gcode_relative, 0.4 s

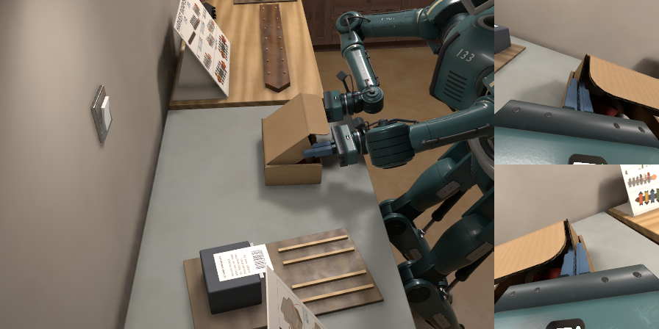R 492 -112 100, 99 -5 -16, -7 -99 -10, 2. L 487 87 100, 99 6 -14, 7 -99 8, 2. Base. Camera 606 1173 927, 3 -78 -62, -100 0 -5

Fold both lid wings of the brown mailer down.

T1 G91 G1 X-0.5 Y0.3 Z-1.4 A0.1 B-1.2 C-0.3 S0.0
T2 G91 G1 X-0.7 Y-0.7 Z-1.6 A0.1 B-1.2 C-0.1 S0.0
